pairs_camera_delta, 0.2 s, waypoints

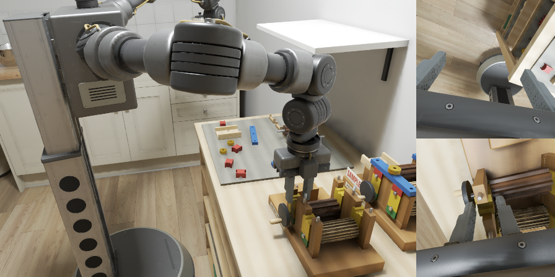R 207 132 719, 5 89 46, 98 -13 13, 31. L 36 -351 1443, 5 89 46, 32 42 -85, 110. Base. Camera 575, -5 -89 -46

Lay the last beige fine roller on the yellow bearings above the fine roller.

R: position x=-2 y=-27 z=-13 rotation rx=+0.0 ry=-0.1 rz=+0.0 grip=+27 | L: position x=+0 y=+0 z=+0 | base forward=+0 left=+0 turn_left=+0.0
